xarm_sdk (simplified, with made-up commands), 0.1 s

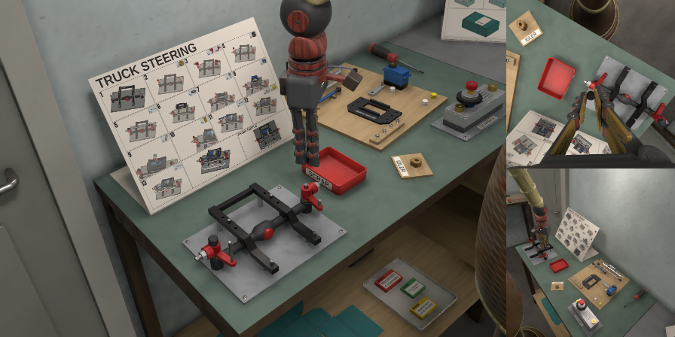R 448 263 1021, 0 -2 -100, -57 82 -1, 15. Base. Camera -200 773 1621, 68 -40 -61, -55 -83 -7
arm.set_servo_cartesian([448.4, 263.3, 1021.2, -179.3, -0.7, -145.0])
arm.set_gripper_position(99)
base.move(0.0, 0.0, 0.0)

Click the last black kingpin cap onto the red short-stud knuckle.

arm.set_servo_cartesian([442.8, 280.1, 1001.4, -179.9, -0.5, -145.0])
arm.set_gripper_position(2)
base.move(0.1, 0.0, 0.0)
